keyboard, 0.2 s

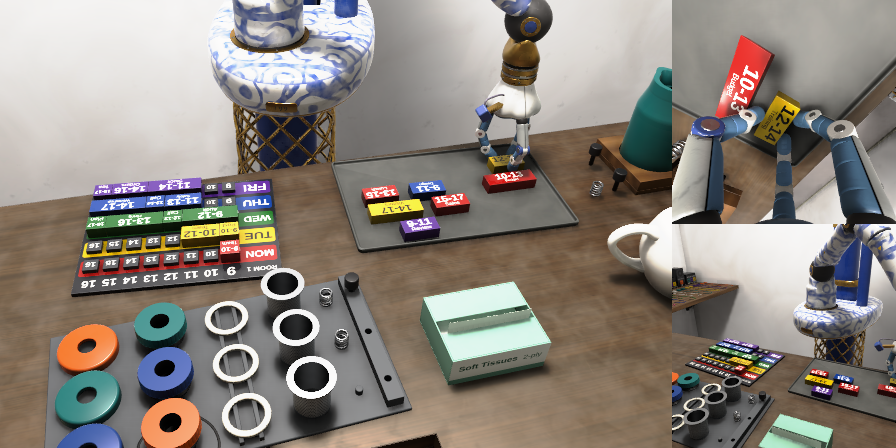R 320 680 964, 2 100 -9, -21 9 97, 33, tips 0 -34 147, 17 10 147, -17 10 147. Base. Camera 706, 1 66 75, 100 -1 0

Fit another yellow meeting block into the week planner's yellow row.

> x16 thumb 0 3 -1 index -1 -1 -1 middle 1 0 -2
